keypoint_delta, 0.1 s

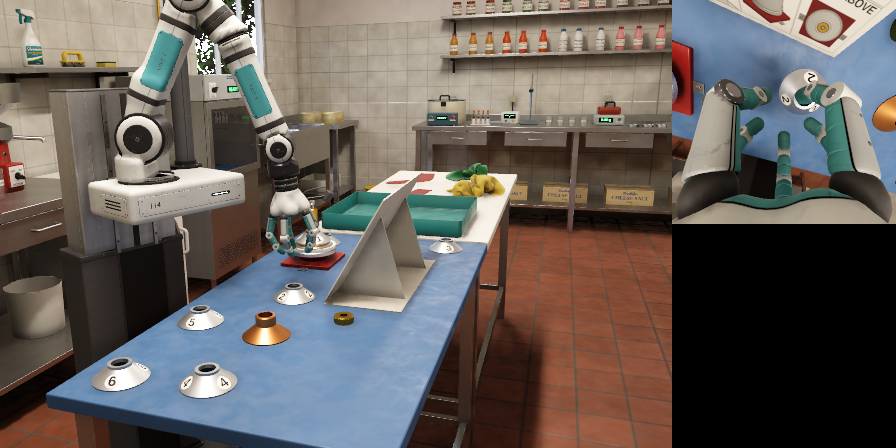R -108 422 1492, 12 99 1, -79 10 -60, 54, tips 0 -36 146, 33 -11 147, 21 28 146, -20 28 147, -34 -11 146. Base. Camera 543, 0 24 97, 100 2 0

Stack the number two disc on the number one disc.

R506514469486508494470496501t500500500i500500500m500500500r500499500l501500500 B500500500
